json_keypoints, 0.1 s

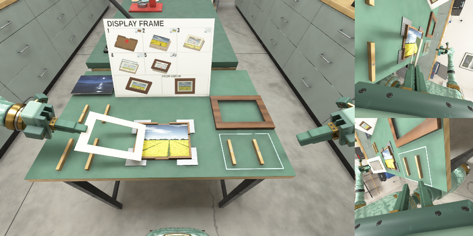R 371 -360 107, -1 78 -62, 1 -62 -78, 22. L 395 274 124, 4 -89 -45, -4 -45 89, 2. Base. Head 0 52. Camera 144 0 499, 62 0 -79, 0 -100 0
{"right": {"points": [372.0, -454.3, 182.2, 371.2, -347.3, 123.8, 371.6, -373.5, 91.0]}, "left": {"points": [390.8, 381.1, 177.9, 394.7, 269.0, 134.0, 395.5, 278.7, 114.6]}, "base": [0.0, 0.0, 0.000], "head": [0.000, 0.908]}

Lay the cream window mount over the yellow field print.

{"right": {"points": [372.0, -454.6, 181.7, 371.2, -347.6, 123.5, 371.6, -373.8, 90.6]}, "left": {"points": [398.7, 320.6, 175.4, 403.0, 208.4, 131.8, 403.9, 217.2, 113.8]}, "head": [0.002, 0.907]}
